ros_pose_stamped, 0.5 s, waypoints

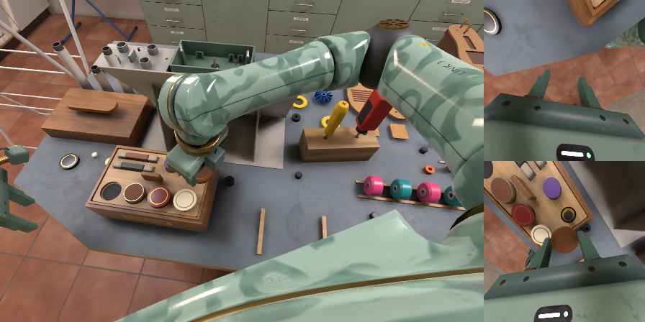R 375 -22 145, 12 10 -99, 60 -80 -1, 50. L 420 339 108, -2 0 -100, -98 -18 2, 53. Base. Head -20 59. Camera 125 -23 572, 48 -18 -86, -34 -94 0
right_pose: {position: {x: 0.3751, y: -0.0222, z: 0.1447}, orientation: {x: -0.947, y: -0.312, z: -0.072, w: 0.030}}
right_gripper: {position: 0.0499}
left_pose: {position: {x: 0.4205, y: 0.3390, z: 0.1077}, orientation: {x: 0.768, y: -0.641, z: -0.006, w: 0.005}}
left_gripper: {position: 0.0530}
base: {forward: 0.0000, left: 0.0000, turn_left: 0.000}
head: {pan: -0.351, tilt: 1.029}

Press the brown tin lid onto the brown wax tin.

right_pose: {position: {x: 0.3982, y: 0.1123, z: 0.1490}, orientation: {x: -0.821, y: -0.562, z: -0.082, w: 0.056}}
right_gripper: {position: 0.0390}
left_pose: {position: {x: 0.4204, y: 0.3390, z: 0.1078}, orientation: {x: 0.768, y: -0.641, z: -0.006, w: 0.006}}
base: {forward: 0.0001, left: 0.0000, turn_left: 0.000}
head: {pan: -0.349, tilt: 1.029}
